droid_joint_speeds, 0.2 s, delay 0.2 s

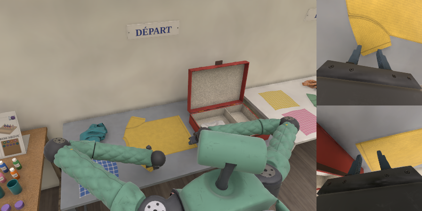R joints 78 60 -95 136 -136 78 -98, 620 -221 56, 50 0 -87, 0 100 0, 45. L joints 96 42 -118 143 -137 81 -70, 535 108 58, 50 0 -86, 0 -100 0, 45. Torso joints 622. Base. Camera -269 357 1192, 74 -26 -62, -32 -95 1

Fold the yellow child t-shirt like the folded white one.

[-0.09, -0.02, -0.04, -0.05, -0.12, -0.05, 0.02, 0.59, -0.10, -0.02, -0.05, -0.04, -0.13, 0.00, 0.03, 0.59, 0.001, 0.000, 0.000, 0.00]
